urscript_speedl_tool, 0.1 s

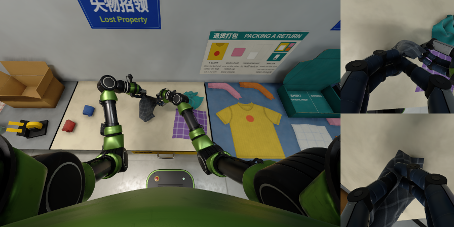R -78 796 517, -43 87 22, 56 45 -70, 0, tips 0 -3 146, 12 4 147, -12 6 147. L -179 683 492, 20 91 35, 97 -23 3, 0, tips 0 7 145, 12 -6 147, -12 -5 146. Base. Head 0 62. Camera 1754, 0 88 47, 100 0 0

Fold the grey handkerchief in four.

speedl(in_tool([0.017, 0.020, -0.095, -0.12, 0.26, -0.01]), a=5) # right
rq_move(255) # right
set_thumb([0.000, 0.000, 0.000]) # right
set_index([0.000, 0.000, 0.000]) # right
set_middle([0.000, 0.000, 0.000]) # right
speedl(in_tool([0.003, -0.011, 0.005, 0.00, 0.00, 0.00]), a=5) # left
rq_move(255) # left
set_thumb([0.000, 0.000, 0.000]) # left
set_index([0.000, 0.000, 0.000]) # left
set_middle([0.000, 0.000, 0.000]) # left
set_base([0.000, 0.000, 0.00])
set_head([0.00, 0.00])
